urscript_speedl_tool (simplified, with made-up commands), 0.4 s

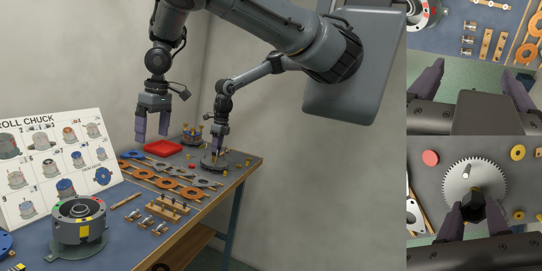R 121 422 1267, 0 100 0, 48 0 88, 36. L -114 246 787, 0 100 0, 48 0 88, 94. Base. Camera 1376, 4 28 96, 99 -14 0

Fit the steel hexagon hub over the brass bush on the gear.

right: speedl(in_tool([-0.001, -0.001, 0.076, 0.00, 0.00, 0.00]), a=5)
right: rq_move(185)
left: speedl(in_tool([0.000, 0.000, 0.000, 0.00, 0.00, 0.00]), a=5)
left: rq_move(0)
set_base([0.000, 0.000, 0.000])
